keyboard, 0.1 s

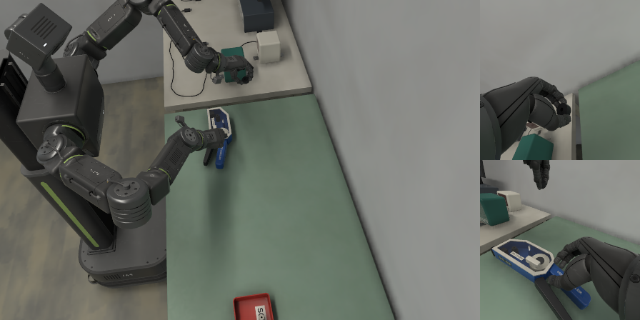R -150 1002 843, -11 86 50, 96 -4 27, 22, tips 13 22 105, 20 57 105, 5 57 105, -8 34 54, -19 34 47. L -35 887 1003, 28 95 11, -84 30 -45, 17, tips 13 -24 104, 20 -54 105, 5 -53 105, -9 -36 47, -18 -35 43. Base. Camera 1080, -5 80 60, 100 6 0

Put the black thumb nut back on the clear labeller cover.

R> f8 s7 i1 q1 L> a4 f4 s2 k1 q4 j2 x15
